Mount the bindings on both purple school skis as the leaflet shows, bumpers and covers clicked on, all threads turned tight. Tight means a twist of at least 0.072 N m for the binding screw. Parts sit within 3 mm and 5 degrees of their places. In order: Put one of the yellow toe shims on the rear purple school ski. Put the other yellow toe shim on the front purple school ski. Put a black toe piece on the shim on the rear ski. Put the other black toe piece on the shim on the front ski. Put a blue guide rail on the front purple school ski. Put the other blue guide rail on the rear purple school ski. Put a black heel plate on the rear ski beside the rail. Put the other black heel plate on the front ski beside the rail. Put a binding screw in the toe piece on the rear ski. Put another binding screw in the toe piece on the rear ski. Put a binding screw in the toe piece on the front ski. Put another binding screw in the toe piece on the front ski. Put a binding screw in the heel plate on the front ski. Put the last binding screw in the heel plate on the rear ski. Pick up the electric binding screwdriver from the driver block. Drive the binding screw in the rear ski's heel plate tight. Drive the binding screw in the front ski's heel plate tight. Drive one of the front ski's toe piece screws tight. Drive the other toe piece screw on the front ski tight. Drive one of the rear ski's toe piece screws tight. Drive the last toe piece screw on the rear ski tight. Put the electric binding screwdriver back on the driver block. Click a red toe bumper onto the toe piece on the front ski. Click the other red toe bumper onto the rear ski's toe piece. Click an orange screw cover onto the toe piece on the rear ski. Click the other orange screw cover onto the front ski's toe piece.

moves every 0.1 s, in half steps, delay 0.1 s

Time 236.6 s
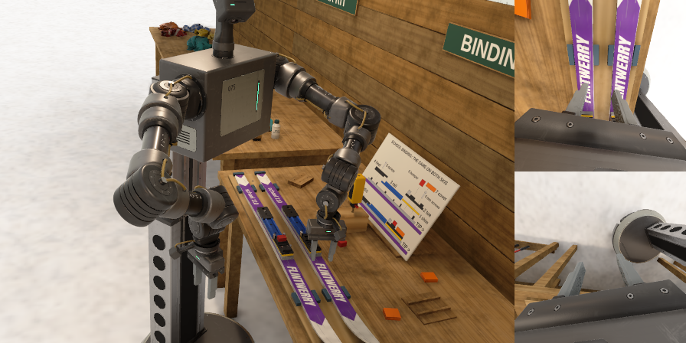C526 R482726520500600500440500580058e453629474 L568726563500600500400500496043e593633612

B536499475
L494496506 B524499483
R496496507 L496496507 B512500493
B502500493
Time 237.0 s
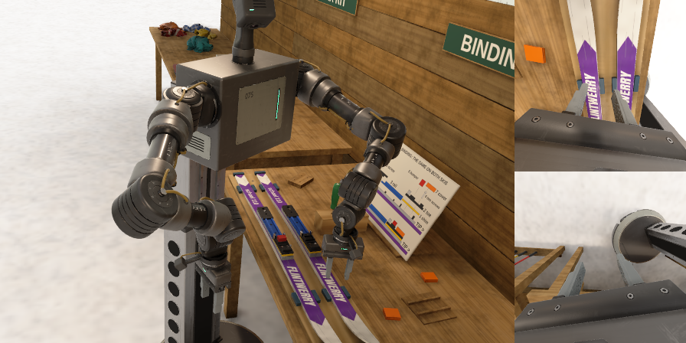C526 R487726509500600500446500584058e454629465 L576726545500600501400500504043e605633592

L499498506 B499500486
B499500482
B500500488
hold
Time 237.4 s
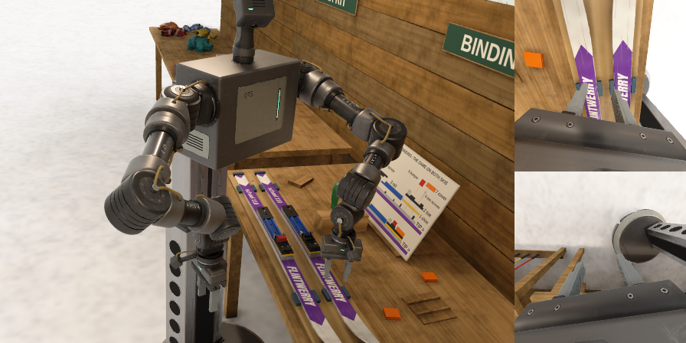C526 R483726510500600500449500586058e448629467 L573726543500600500400500507043e604633588

hold
hold
hold
hold
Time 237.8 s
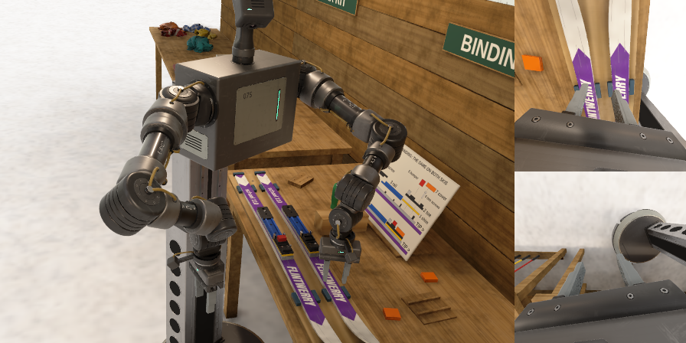C526 R483726510500600500450500586058e448629467 L573726542500600500400500507043e604633588

hold
hold
hold
hold
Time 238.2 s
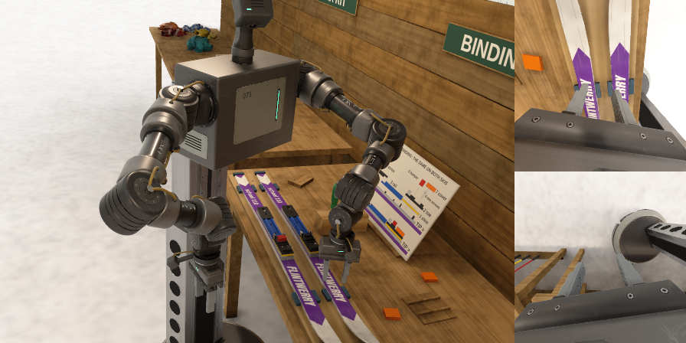C526 R482726510500600500449500586058e448629467 L573726542500600500400500507043e604633588

hold
L504492516500508500506
L509484536500520500500e528476519
L519482567500540500500e547458535
